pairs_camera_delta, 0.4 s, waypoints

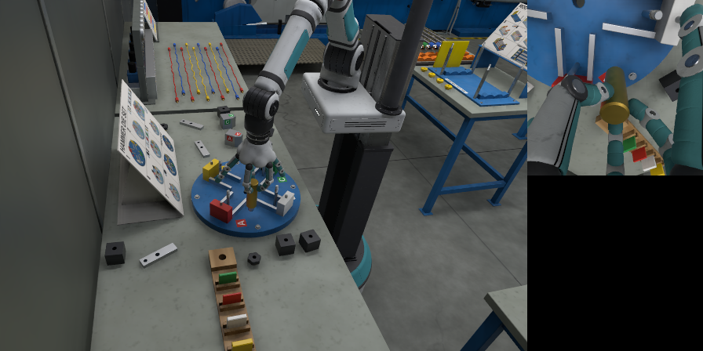R -28 22 1061, -8 78 62, 25 62 -75, 25, tips 0 -16 146, 94 -31 144, 12 17 146, -14 21 146, -95 -31 143. Base. Camera 835, 8 -78 -62

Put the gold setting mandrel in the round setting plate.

position x=-8 y=-57 z=+73 rotation rx=+0.3 ry=+0.2 rz=-0.1 grip=-15 thumb thumb_x=+0 thumb_y=+25 thumb_z=-18 index index_x=+0 index_y=+0 index_z=+0 middle middle_x=-16 middle_y=-20 middle_z=-15 ring ring_x=+16 ring_y=-20 ring_z=-14 little little_x=+5 little_y=+2 little_z=+2
